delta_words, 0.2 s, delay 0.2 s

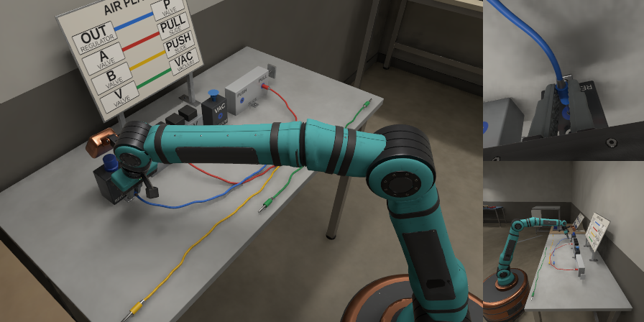R -296 779 702, -27 94 22, -63 0 -77, 13. Camera 1697, 0 69 72, 100 1 0

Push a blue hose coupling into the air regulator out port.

R left 17 down 1 away 14 close 12
